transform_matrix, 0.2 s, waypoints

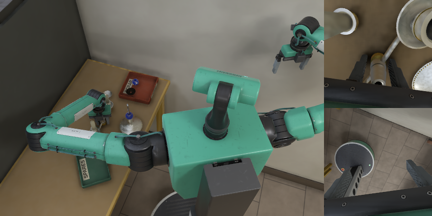R 354 -415 1231, 0 0 -100, 0 -100 0, 110. L 513 418 817, 0 0 -100, -8 -100 0, 43. Base. Camera -460 257 2207, 58 -9 -81, -17 -98 -1
right matrix: 1.000 0.000 -0.001 0.354 0.000 -1.000 0.001 -0.415 -0.001 -0.001 -1.000 1.231; gripper: 0.110
left matrix: 0.997 -0.079 0.004 0.513 -0.079 -0.997 -0.005 0.418 0.005 0.004 -1.000 0.817; gripper: 0.043
base: 0.000 0.000 0.000

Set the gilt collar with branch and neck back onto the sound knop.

right matrix: 1.000 0.000 0.000 0.354 0.000 -1.000 0.001 -0.415 0.000 -0.001 -1.000 1.231
left matrix: 0.997 -0.078 0.005 0.513 -0.078 -0.997 -0.005 0.419 0.005 0.004 -1.000 0.825; gripper: 0.038
